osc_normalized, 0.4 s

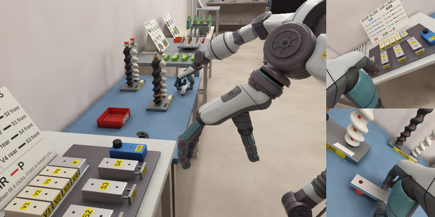R 535 -937 11, 0 -1 -100, 97 -22 0, 11, tips 24 35 133, 27 78 135, 9 56 79. L 543 345 329, 0 0 -100, -100 0 0, 119, tips 22 14 152, 30 -130 154, 6 -130 154. Base. Camera 650 850 664, 2 -92 -40, -100 0 -4

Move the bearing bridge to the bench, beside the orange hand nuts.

[-0.001, 0.004, -0.005, -0.007, -0.006, -0.013, 0.87, -0.006, -0.054, 0.016, -0.010, 0.057, 0.024, 0.000, 0.000, 0.000, 0.000, 0.000, 0.000, 0.000, 0.000, 0.000, -1.00, 0.000, 0.000, 0.000, 0.000, 0.000, 0.000, 0.000, 0.000, 0.000, 0.000, 0.000, 0.000]
